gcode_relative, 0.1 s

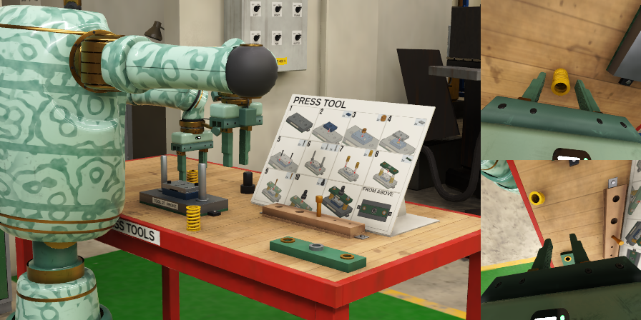R 329 -248 159, -2 0 -100, 97 26 -1, 35. L 428 191 37, -1 0 -100, -97 -26 1, 58. Base. Camera -397 -1616 439, 47 87 -18, 88 -47 0

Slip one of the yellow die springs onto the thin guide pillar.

T2 G91 G1 X0.0 Y0.0 Z0.0 A0.0 B0.0 C0.0 S17.9
